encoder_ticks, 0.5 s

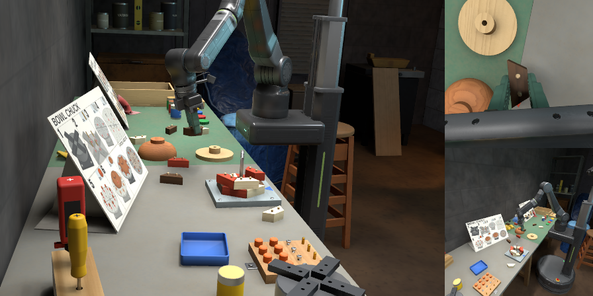R joints -47 46 81 8 66 27, 412 327 125, -25 -8 -97, -28 96 -1, 25. Torso joints 475. Base. Camera 659 1884 527, -21 -94 -28, -98 20 5
1512,2577,2969,2141,2797,2352,25,475,0,0,2048

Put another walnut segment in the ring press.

1355,2683,2746,2080,2926,2161,0,475,0,0,2048
